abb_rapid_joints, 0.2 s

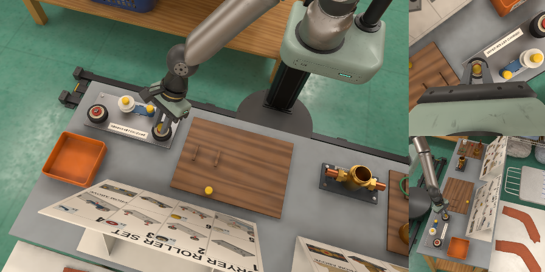R joints 21 39 -25 101 50 26 127, 531 -380 64, 37 -20 -91, -46 -89 0, 20. Torso joints 531. Camera 887 -168 843, -42 -10 -90, -30 95 3
MoveAbsJ [20.6,39.0,-25.5,100.7,50.2,26.0,127.4], vmax, fine, tool0;
g_MoveTo 19.9;
Set_torso [530.6];

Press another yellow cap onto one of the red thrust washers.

MoveAbsJ [21.1,39.7,-24.9,100.5,50.9,25.5,126.8], vmax, fine, tool0;
g_MoveTo 8.6;
